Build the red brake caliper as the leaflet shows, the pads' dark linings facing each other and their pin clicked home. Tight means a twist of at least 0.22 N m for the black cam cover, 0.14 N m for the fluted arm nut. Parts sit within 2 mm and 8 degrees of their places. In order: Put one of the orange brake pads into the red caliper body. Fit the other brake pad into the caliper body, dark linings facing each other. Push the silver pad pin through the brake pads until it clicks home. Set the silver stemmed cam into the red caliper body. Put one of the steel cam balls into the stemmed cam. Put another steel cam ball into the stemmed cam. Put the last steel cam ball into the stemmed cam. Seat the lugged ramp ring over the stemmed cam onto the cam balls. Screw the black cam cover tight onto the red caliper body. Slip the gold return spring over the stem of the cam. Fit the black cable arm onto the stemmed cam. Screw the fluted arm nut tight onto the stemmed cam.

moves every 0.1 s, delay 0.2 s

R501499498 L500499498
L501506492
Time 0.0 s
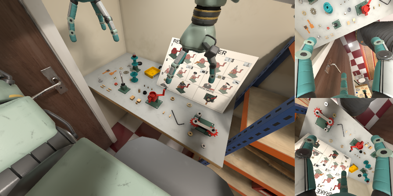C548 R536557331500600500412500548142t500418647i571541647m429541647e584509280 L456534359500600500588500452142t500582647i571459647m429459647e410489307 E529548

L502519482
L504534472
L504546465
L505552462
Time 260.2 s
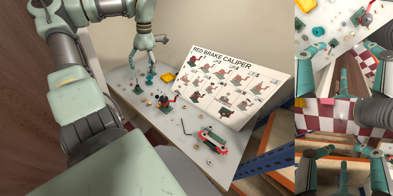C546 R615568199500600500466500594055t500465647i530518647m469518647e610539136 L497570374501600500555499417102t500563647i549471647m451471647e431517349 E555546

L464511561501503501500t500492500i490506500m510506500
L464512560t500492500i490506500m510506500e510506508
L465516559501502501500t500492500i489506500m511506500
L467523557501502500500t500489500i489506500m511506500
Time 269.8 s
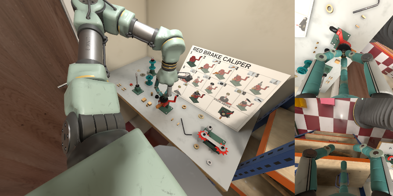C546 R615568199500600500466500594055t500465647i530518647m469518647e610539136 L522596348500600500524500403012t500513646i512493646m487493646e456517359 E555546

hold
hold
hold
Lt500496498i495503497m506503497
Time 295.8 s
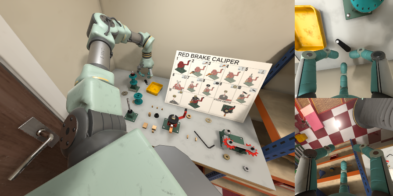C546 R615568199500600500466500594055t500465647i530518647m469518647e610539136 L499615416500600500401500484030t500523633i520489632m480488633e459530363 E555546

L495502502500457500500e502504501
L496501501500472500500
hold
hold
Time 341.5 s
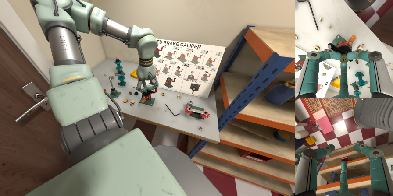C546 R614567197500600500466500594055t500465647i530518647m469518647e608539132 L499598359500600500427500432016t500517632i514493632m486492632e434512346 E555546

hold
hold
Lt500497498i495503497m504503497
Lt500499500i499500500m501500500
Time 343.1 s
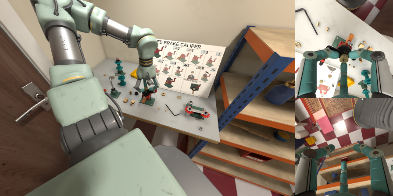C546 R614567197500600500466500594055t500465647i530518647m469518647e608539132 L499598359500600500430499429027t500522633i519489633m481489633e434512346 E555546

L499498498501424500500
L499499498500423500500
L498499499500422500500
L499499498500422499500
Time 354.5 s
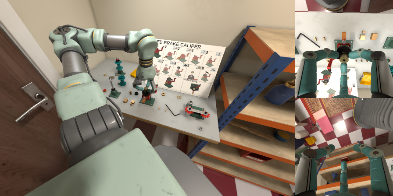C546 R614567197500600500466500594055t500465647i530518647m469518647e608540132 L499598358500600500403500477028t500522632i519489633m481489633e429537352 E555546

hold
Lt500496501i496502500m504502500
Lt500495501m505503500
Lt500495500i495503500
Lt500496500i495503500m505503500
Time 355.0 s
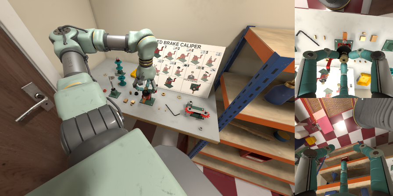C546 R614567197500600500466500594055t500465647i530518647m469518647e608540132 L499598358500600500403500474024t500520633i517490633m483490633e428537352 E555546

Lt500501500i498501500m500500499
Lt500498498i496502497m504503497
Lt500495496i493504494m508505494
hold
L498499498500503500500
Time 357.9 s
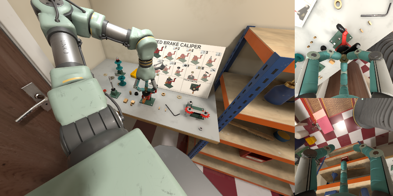C546 R614567197500600500466500594055t500465647i530518647m469518647e608540131 L499598358500600500568500426016t500517632i514492632m486492632e432516347 E555546

L499498497500578500500
L499498497500578500500
L499497497500578500500
L499497497500574500500
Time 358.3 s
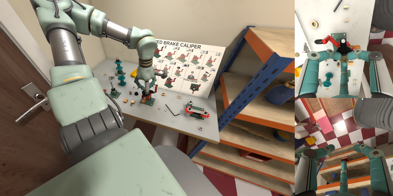C546 R614567197500600500466500594055t500465647i530518647m469518647e608540131 L499599359500600500491500400016t500517632i514492632m486493632e434513346 E555546

L499498498500554499500
L499498498500532499500
hold
L499497498501504500500
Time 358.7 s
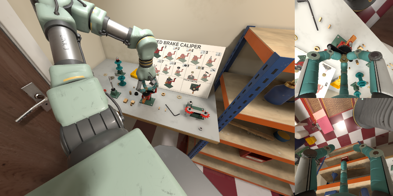C546 R614567197500600500466500594055t500465647i530518647m469518647e608540131 L499598358500600500430500429016t500517632i514492632m486493632e434511345 E555546

hold
hold
Lt500495497i494506495m508504495
Lt500498499i497503498m504502498
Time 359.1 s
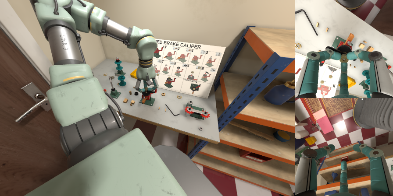C546 R614567197500600500466500594055t500465647i530518647m469518647e608540131 L499598358500600500422500437016t500517632i514492632m486493632e434511345 E555546

Lt500499500i499500500m501500500
Lt500501500i501499500m499499500
Lt500503499i502499499m498499499
L499499498t500504499i503498499m497499499
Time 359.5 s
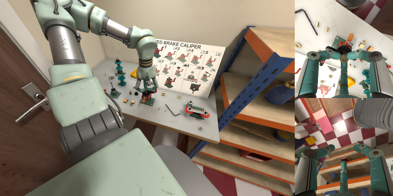C546 R614567197500600500466500594055t500465647i530518647m469518647e608540132 L499598358500600500422500437018t500517633i515491633m485492633e434511345 E555546

Lm497499499
Li502499500m497498500
Li502499500
L499499498500488500500t500500501
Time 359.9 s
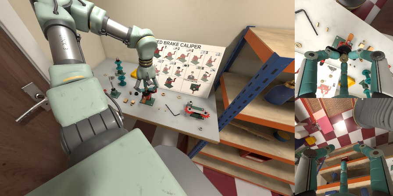C546 R614567197500600500466500594055t500465647i530518647m469518647e608540132 L499598359500600500422500437025t500521632i517490632m482491632e434511345 E555546

L499498498500468500500m500499500e502508505
L499498498500447500500
L499498498500435500500
L499498498500429500500
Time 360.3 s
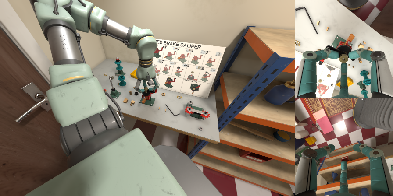C546 R614567197500600500466500594055t500465647i530518647m469518647e608540132 L499598359500600500429500430028t500522633i519489632m481489633e434511345 E555546

L499498498500428500500
L499499498500427500500
L499499499500428499500
L499499499500428499500
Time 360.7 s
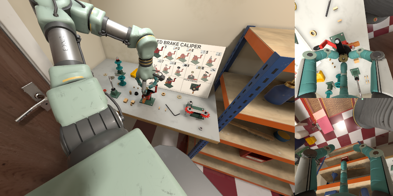C546 R614567197500600500466500594055t500465647i530518647m469518647e608539132 L499597358500600500503500400028t500521633i519489632m481489633e433513346 E555546

L498499498500428500500
L498499498500427500500e501512507
L499499497500427500500
L499499498500427500500
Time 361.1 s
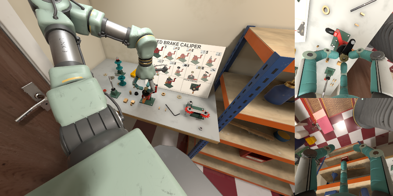C546 R614567197500600500466500594055t500465647i530518647m469518647e608539132 L499597359500600500572500431028t500521633i519489632m481489633e432515346 E555546

L499499498500427500500
L499499498500427500500
L499499498500427500500
L499499498500428500500
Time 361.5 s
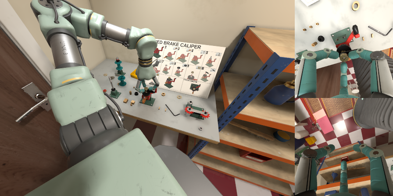C546 R614567197500600500466500594055t500465647i530518647m469518647e608540132 L499598358500600500600500502028t500521633i519489632m481489633e431519348 E555546

L499499497500428500500
L499499498500428500500e502516507
L499499498500427500500
L499499498500427500500
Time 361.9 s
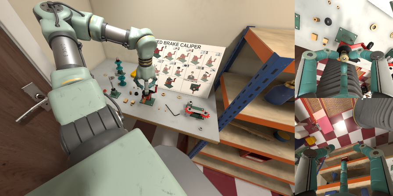C546 R614567197500600500466500594055t500465647i530518647m469518647e608540132 L499598358500600500570500572028t500521633i519489632m481489633e430522348 E555546

L499499498500427500500
L499499498500427500500
L499500498500428500500
L499500498500439500500
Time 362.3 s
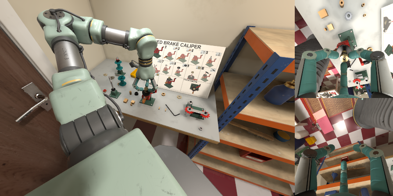C546 R614567197500600500466500594055t500465647i530518647m469518647e608540132 L499597358500600500499500600028t500521633i519489632m481489633e429526350 E555546

L499500498500460500500
hold
hold
hold
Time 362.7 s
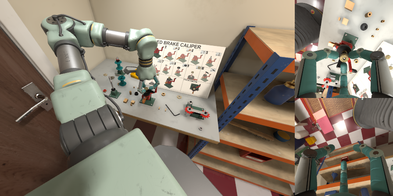C546 R614567197500600500466500594055t500465647i530518647m469518647e608540132 L499598358500600500441500581028t500521633i519489632m481489633e429529350 E555546

hold
Lt500496500i497502500m504502500
Lt500495500i496502500m504503500
Lt500495500i496502500m504503500
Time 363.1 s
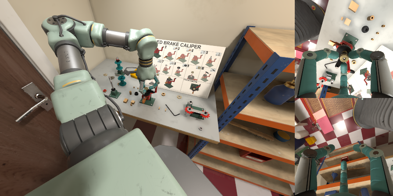C546 R614567197500600500466500594055t500465647i530518647m469518647e608540132 L499598358500600500439500579026t500520633i519489632m481489633e429529350 E555546

Lt500501500i496502500m504503500
Li496502501m505502500
Lt500500499i500501500m501500499
Lt500494496i494504495m507504494
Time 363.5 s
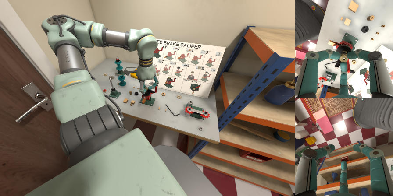C546 R614567197500600500466500594055t500465647i530518647m469518647e608540132 L499598358500600500439500579019t500519633i514491633m485492634e429529350 E555546

L498500498t500488493i487507489m514508489
L498500498500503500500t500488493i485508488m516509488
L498499498500522500500t500491495i489506492m512507491
L498499497500544500500
L498499498500562500500e506491500
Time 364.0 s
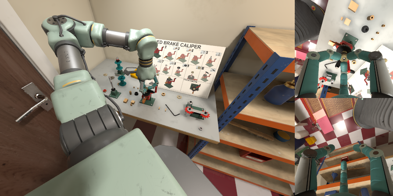C546 R614567197500600500466500594055t500465647i530518647m469518647e608540132 L499598358500600500440500580016t500517632i513492631m486492632e429529350 E555546

L498499498500571500500
L498499498500574500500t500490494i487507491m514507490
L498499498500575500500t500489493i486508489m516508488
L498499498500575500500t500488492i484509488m518509487
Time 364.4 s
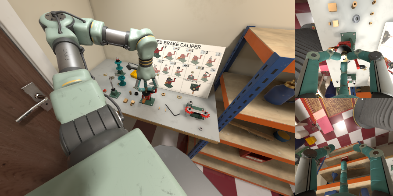C546 R614567197500600500466500594055t500465647i530518647m469518647e608540132 L499598358500600500508500600016t500517632i513492631m486492632e429525349 E555546

L498499498500575500500
L498499498500575500500
L498499498500575500500
L498499498500575500500
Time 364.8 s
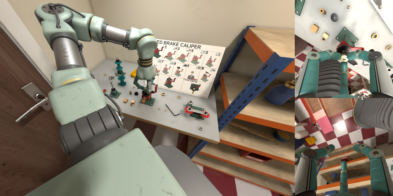C546 R614567197500600500466500594055t500465647i530518647m469518647e608540132 L499598358500600500571500570016t500517632i513492632m486492632e430522348 E555546

L499499498500574499500
L499499498500566499500e505497501
L499499497500558499500
L499499497500551500500t500489492i486508489m516507488
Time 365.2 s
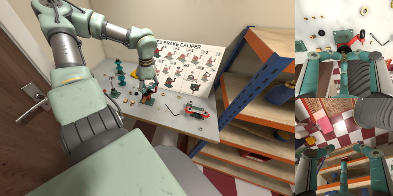C546 R614567197500600500466500594055t500465647i530518647m469518647e608540132 L499598359500600500600500498016t500517632i513492632m486493632e431518347 E555546

L499499497501547500500t500488492i485509488m517508487
L498499497501546500500t500487491i484509487m518508486
L498499497500546500500i484510487
L498500497500546500500
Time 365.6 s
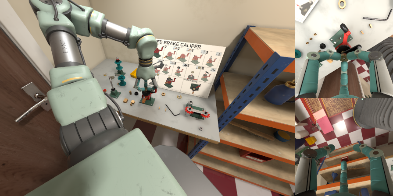C546 R614567197500600500466500594055t500465647i530518647m469518647e608539132 L499597358500600500584500445016t500516632i513491632m486493632e432516347 E555546

L498500498500546500500
L498500498500546500500i486514487m520505486
L499500498500543500500
L499500498500532500500t500488492i487517486m521502486
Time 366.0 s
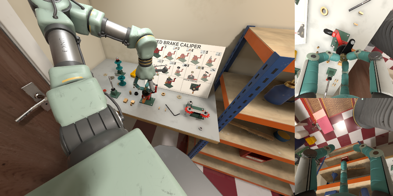C546 R614567197500600500466500594055t500465647i530518647m469518647e608540132 L499597359500600500543500410017t500516631i511487632m485496632e432514346 E555546

hold
Li488519486m521501486
Li489520486
hold
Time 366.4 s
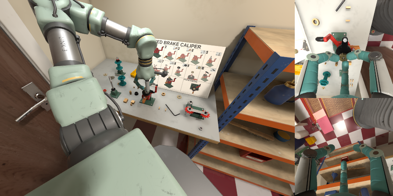C546 R614567197500600500466500594055t500465647i530518647m469518647e608540132 L499597359500600500517500401017t500516631i511486632m486496632e433513346 E555546

Li489521486m521500486
Lt500494496i493511493m510502494
Lt500500499i499500500m500501500
Lt500502500i501499500m499500500
Lt500503500i503499500m497498500
Lt500504501i504499500m497497500
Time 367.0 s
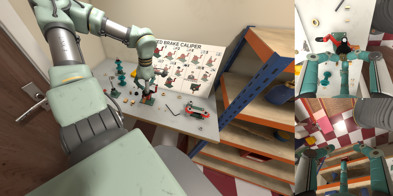C546 R614567197500600500466500594055t500465647i530518647m469518647e608540132 L499597359500600500516500401017t500517631i511485632m485496632e433513346 E555546

Lt500505500i506500500m495495500
Lt500503500i505502500m497495500
Lt500501500i504503500
Lt500500501i503503500
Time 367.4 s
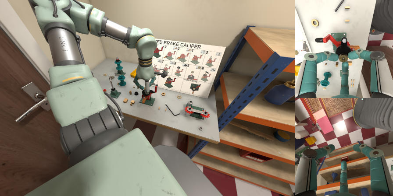C546 R614567197500600500466500594055t500465647i530518647m469518647e608540132 L499598358500600500516500401025t500521632i515484632m482493632e433513346 E555546

hold
Li501501500
Lm500499500
Li500501500
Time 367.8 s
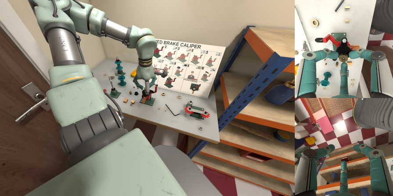C546 R614567197500600500466500594055t500465647i530518647m469518647e608539132 L499598358500600500516500401029t500522632i519489632m480489632e433513346 E555546

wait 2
L499490498t500509500i507496500m493496500
L498480498
L495467496
L491458492
L484452487
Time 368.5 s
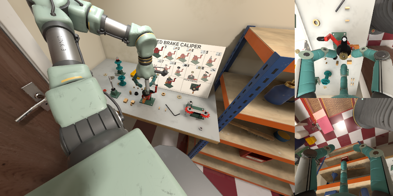C546 R614567197500600500466500594055t500465647i530518647m469518647e608540132 L499595358500600500516500401042t500530633i525486632m475486632e433512345 E555546

L478449483
L477454483
L480462485
L487476489
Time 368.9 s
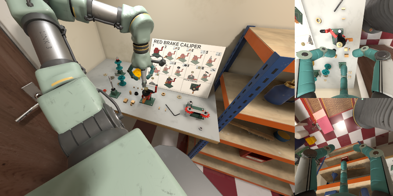C546 R614567197500600500466500594055t500465647i530518647m469518647e608540132 L493578355501600500516500401046t500531632i526485632m474485632e425504335 E555546

hold
hold
hold
hold
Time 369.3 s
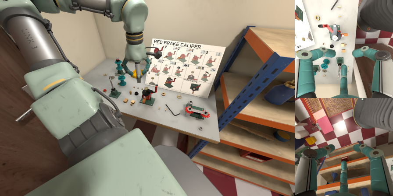C546 R614567197500600500466500594055t500465647i530518647m469518647e608540132 L490573353501600500516500401046t500531632i526485632m473485632e423501330 E555546

L499499498
hold
hold
hold
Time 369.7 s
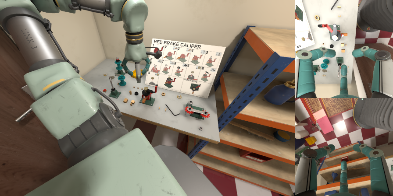C546 R614567197500600500466500594055t500465647i530518647m469518647e608540132 L490572352500600500516500401046t500531632i526485632m473485632e423501330 E555546

hold
hold
hold
hold
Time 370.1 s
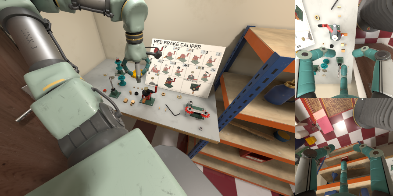C546 R614567197500600500466500594055t500465647i530518647m469518647e608540132 L490572352500600500516500401046t500531632i526485632m473485632e423501330 E555546

done
